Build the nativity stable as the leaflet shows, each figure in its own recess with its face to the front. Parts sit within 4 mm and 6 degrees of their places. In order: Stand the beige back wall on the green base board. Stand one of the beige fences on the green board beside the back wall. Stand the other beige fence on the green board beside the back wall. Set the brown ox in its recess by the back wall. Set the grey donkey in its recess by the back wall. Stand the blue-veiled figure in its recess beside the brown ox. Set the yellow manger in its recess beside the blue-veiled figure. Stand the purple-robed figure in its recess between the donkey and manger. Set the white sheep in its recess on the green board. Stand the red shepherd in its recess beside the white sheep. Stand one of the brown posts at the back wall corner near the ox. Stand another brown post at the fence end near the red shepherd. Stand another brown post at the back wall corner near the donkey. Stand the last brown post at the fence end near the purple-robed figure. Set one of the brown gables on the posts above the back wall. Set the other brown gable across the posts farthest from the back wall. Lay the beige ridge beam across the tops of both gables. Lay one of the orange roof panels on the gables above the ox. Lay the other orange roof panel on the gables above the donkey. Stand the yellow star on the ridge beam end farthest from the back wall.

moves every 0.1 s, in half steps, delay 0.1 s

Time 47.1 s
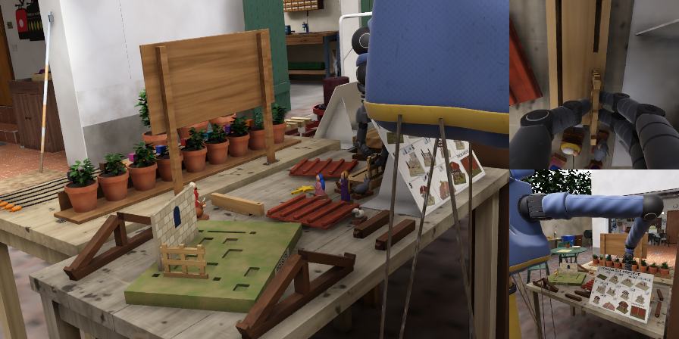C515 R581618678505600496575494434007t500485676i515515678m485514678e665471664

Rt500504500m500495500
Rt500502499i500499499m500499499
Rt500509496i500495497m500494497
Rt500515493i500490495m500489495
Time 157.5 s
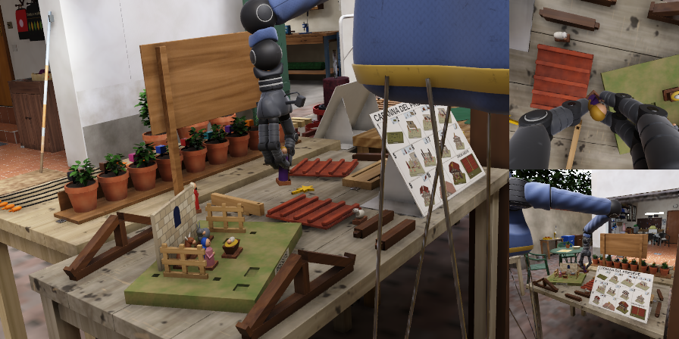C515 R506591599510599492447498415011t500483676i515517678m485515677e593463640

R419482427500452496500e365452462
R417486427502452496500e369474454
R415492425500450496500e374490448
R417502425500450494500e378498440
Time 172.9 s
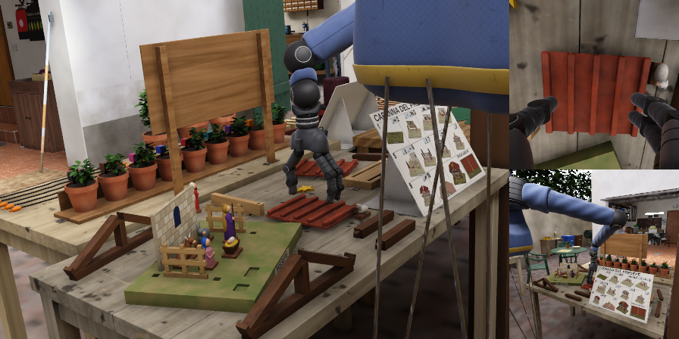C515 R526620618501600499575498434111t500432677i515566678m485566678e617483639

hold
R500498496
R498512494
R497532492498500500500
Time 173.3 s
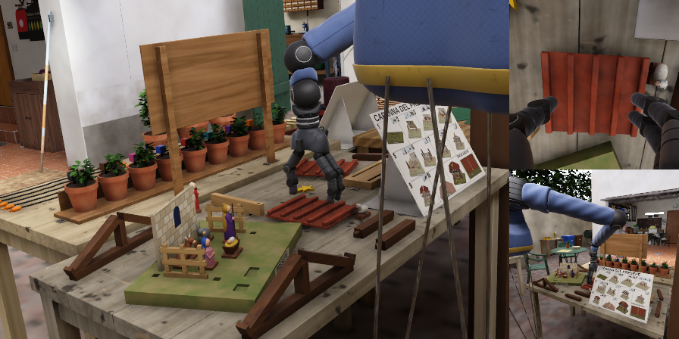C515 R526621617502600500575499434111t500432677i515566678m485566678e617483639

R500542494e492522495
R500536496e494518494
R502520496e498512496
hold
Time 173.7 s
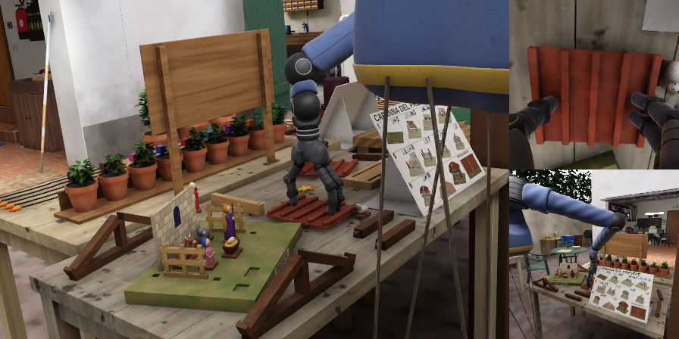C515 R526629617502600499575498434111t500432677i515566678m485566678e615487638

R500498498
hold
Rt500504500i500498500m500498500
Rt500507500i500495500m500495500
Ri500495500m500495500
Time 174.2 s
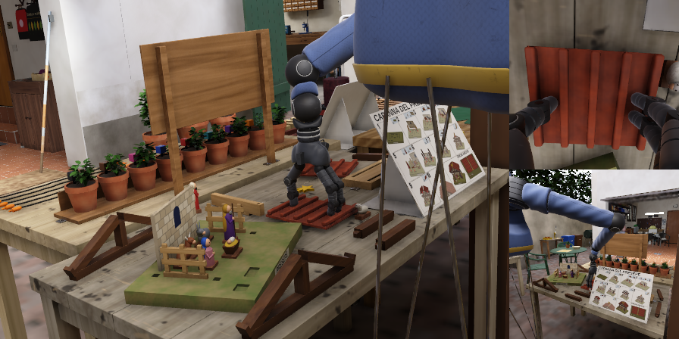C515 R526629617501600499575498434111t500433677i515566678m485566678e615487638

Rt500504500i500494500m500495500
Rt500497500i500495500m500495500
Rt500497500i500499500m500495500
Rt500504500i500496500m500497500
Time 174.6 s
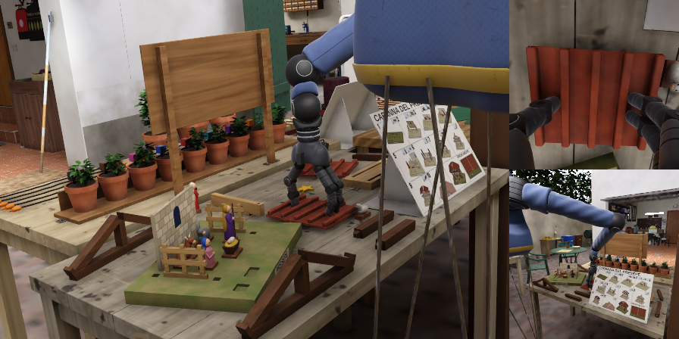C515 R526629617501600499575498434102t500436677i515560678m485561678e615487638

Rt500514500i500490500m500491500
Rt500522500i500484500m500485500
R500490498i500484500m500484500
R500480498t500523499i500481499m500481499
R498470498
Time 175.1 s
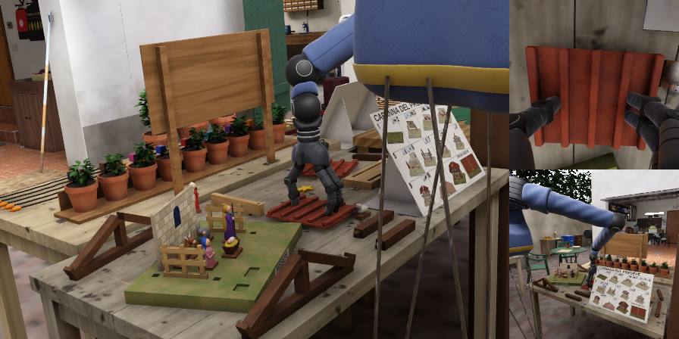C515 R526629617501600499575498434098t500437677i515558678m485558678e616487638

R500462496
R500470496
hold
hold
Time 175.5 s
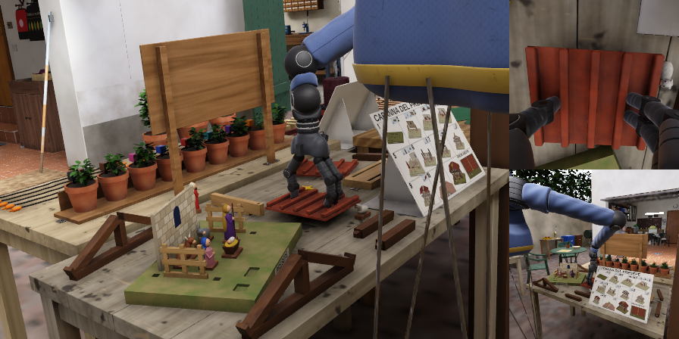C515 R526623617501600499575498434098t500437677i515558678m485558678e617484639

hold
hold
R507496510500502500500
R511496521500506500500
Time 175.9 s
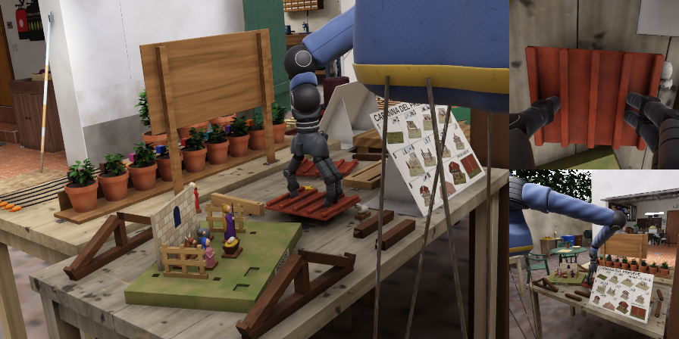C515 R526623617502600499575498434098t500437677i515558678m485558678e617484639

R512496529500510500500
R506498530502510500500
R500500530502510500500
R494500528500510500500
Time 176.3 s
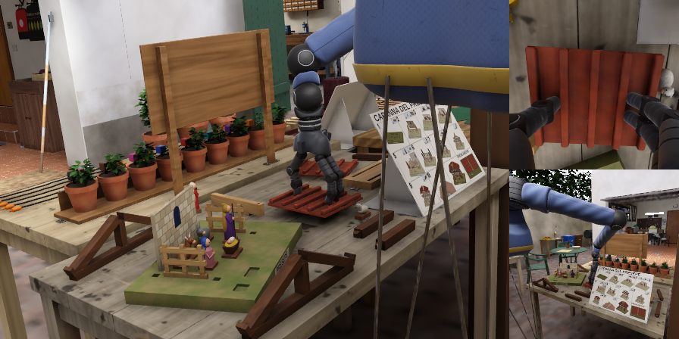C515 R528623623502600499571498429098t500437677i515558678m485558678e619483639

R488502525500512500500
R483506521502512500500
R479510515502510500500
R481512511502506500500e474508498
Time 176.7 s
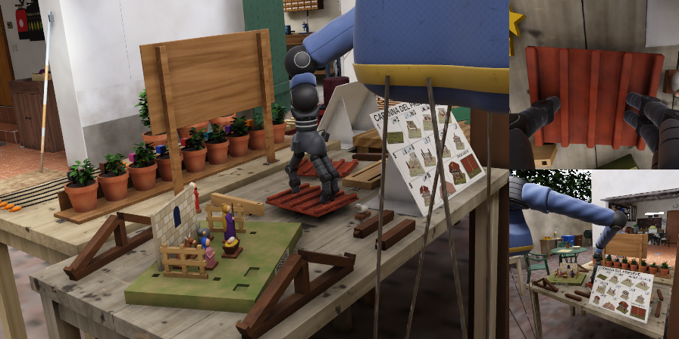C515 R526625629502600499565498424098t500437677i515558678m485558678e618485639

R488514505500504500500
R496516500
hold
R500500498
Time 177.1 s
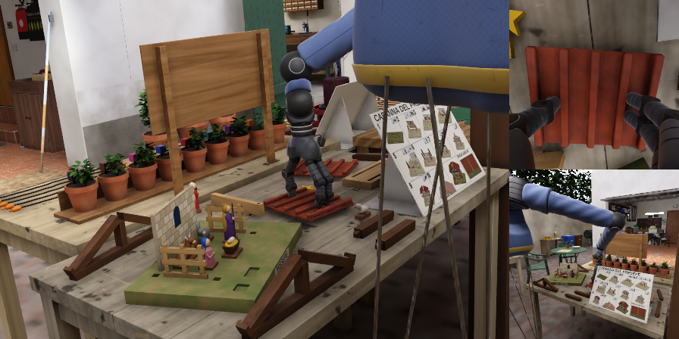C515 R523629631502600499562498421098t500437677i515558678m485558678e614486638

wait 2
Rt500517500i500486500m500486500
Rt500506500i500495500m500495500
Rt500499500i500501500m500501500
Rt500498500i500502500m500502500
